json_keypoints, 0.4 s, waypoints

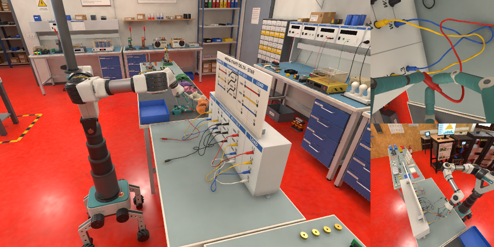R 654 -10 1016, 52 -2 -85, -61 69 -39, 15, tips 0 -20 200, 10 1 196, -11 2 196. Base. Camera 258 -1279 1619, 24 85 -48, 96 -28 -1
{"arm": {"points": [591.8, -7.8, 1118.6, 665.0, -21.8, 1022.9, 643.9, 2.0, 1009.5], "thumb": [0.0, -20.3, 199.9], "index": [9.9, 1.1, 196.1], "middle": [-10.6, 1.7, 196.4]}, "base": [0.0, 0.0, 0.000]}

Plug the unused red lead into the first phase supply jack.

{"arm": {"points": [655.2, 5.0, 1126.2, 737.6, -0.6, 1038.5, 722.1, 1.9, 1026.1], "thumb": [0.0, -20.3, 199.8], "index": [-8.1, -0.5, 189.8], "middle": [7.9, -0.8, 189.8]}, "base": [0.0, -0.7, 0.000]}
